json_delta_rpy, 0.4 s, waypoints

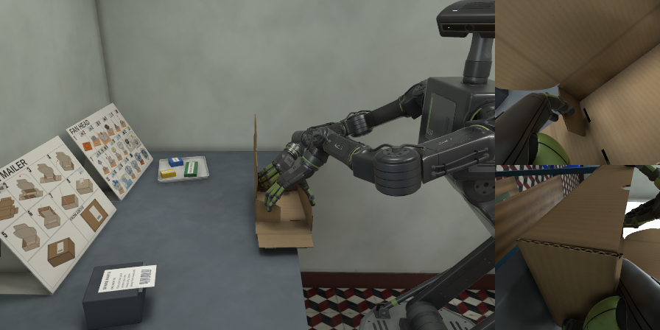R 608 -158 33, 76 1 -65, -1 100 0, 4, tips 16 31 124, 19 50 125, 4 50 125, -12 50 122, -28 49 109. L 533 75 72, -5 5 -100, -100 -6 4, 96, tips 15 18 119, 18 -107 122, 7 -114 122, -13 -113 119, -28 -110 98. Base. Camera 610 1115 605, 5 -93 -36, -100 -4 -2

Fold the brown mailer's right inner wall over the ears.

{"right": {"position": {"x": -0.6, "y": 1.1, "z": 0.9}, "rotation": {"roll": 0.2, "pitch": -0.1, "yaw": 0.2}, "grip": 0.00, "thumb": {"thumb_x": 1.7, "thumb_y": 22.0, "thumb_z": -7.3}, "index": {"index_x": 0.0, "index_y": -11.4, "index_z": -4.7}, "middle": {"middle_x": 0.5, "middle_y": -2.9, "middle_z": -2.2}, "ring": {"ring_x": 0.6, "ring_y": -3.6, "ring_z": -1.6}, "little": {"little_x": 0.8, "little_y": -1.1, "little_z": -0.5}}, "left": {"position": {"x": -0.4, "y": -0.1, "z": 39.8}, "rotation": {"roll": -3.6, "pitch": -0.2, "yaw": -0.3}, "thumb": {"thumb_x": -0.3, "thumb_y": -0.6, "thumb_z": 0.0}, "index": {"index_x": -13.0, "index_y": -3.3, "index_z": -3.3}, "middle": {"middle_x": 14.2, "middle_y": 5.8, "middle_z": 0.0}, "ring": {"ring_x": 0.0, "ring_y": -0.1, "ring_z": -0.1}, "little": {"little_x": 0.0, "little_y": -0.6, "little_z": -0.1}}}
